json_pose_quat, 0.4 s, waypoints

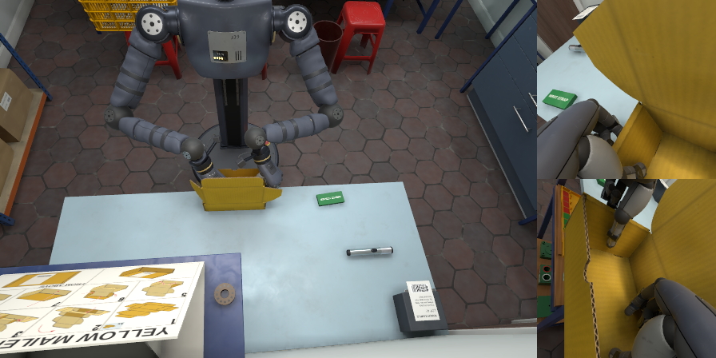R 503 -54 17, 10 -8 -99, 65 76 1, 30, tips 13 14 124, 14 76 125, 6 43 71, -10 40 64, -21 40 57. L 515 104 33, 17 -21 -96, -65 -76 5, 16, tips 19 -19 124, 16 -58 124, 6 -43 68, -10 -40 60, -21 -40 55. Base. Camera 984 15 1071, -45 9 -89, 9 99 6
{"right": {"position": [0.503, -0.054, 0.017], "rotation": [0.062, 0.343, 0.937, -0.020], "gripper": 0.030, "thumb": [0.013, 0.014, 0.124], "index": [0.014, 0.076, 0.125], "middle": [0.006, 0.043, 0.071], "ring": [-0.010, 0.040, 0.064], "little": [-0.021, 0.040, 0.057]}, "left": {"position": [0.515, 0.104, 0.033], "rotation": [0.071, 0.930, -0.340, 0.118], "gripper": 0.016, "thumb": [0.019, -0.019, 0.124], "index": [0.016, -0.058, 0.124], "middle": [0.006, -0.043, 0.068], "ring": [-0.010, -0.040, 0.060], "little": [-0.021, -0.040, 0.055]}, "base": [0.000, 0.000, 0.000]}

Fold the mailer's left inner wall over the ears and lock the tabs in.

{"right": {"position": [0.502, -0.057, 0.005], "rotation": [0.059, 0.342, 0.938, -0.019], "gripper": 0.028, "thumb": [0.015, 0.018, 0.124], "index": [0.016, 0.076, 0.125], "middle": [0.006, 0.043, 0.072]}, "left": {"position": [0.516, 0.100, 0.033], "rotation": [0.085, 0.932, -0.345, 0.077], "gripper": 0.001, "thumb": [0.017, -0.047, 0.116], "index": [0.022, -0.026, 0.108], "middle": [0.006, -0.044, 0.063], "ring": [-0.010, -0.041, 0.057], "little": [-0.021, -0.041, 0.051]}}
